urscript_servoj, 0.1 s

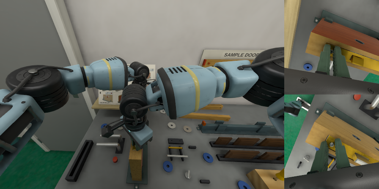R joints 124 8 -103 107 -73 75 -37, 346 31 1057, -1 1 -100, 74 67 0, 15. L joints 116 8 -104 65 -74 83 -27, 554 28 1057, 0 -1 -100, -99 -13 0, 8. Torso joints 489. Base. Head 2 35. Camera 140 2 1430, 82 3 -57, 3 -100 0
servoj([2.1661, 0.1400, -1.7986, 1.8725, -1.2811, 1.3046, -0.6539]) # right
rq_move(221) # right
servoj([2.0284, 0.1327, -1.8225, 1.1418, -1.2849, 1.4454, -0.4767]) # left
rq_move(237) # left
set_torso([0.489])
set_base([0.000, 0.000, 0.0000])
set_head([0.0340, 0.6034])

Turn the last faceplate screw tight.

servoj([2.1205, 0.1491, -1.7507, 1.8768, -1.3234, 1.3513, -1.1574]) # right
servoj([2.0041, 0.1467, -1.7858, 1.1562, -1.3297, 1.4688, -1.0025]) # left
rq_move(254) # left
set_base([0.000, 0.000, 0.0002])
set_head([0.0342, 0.6022])
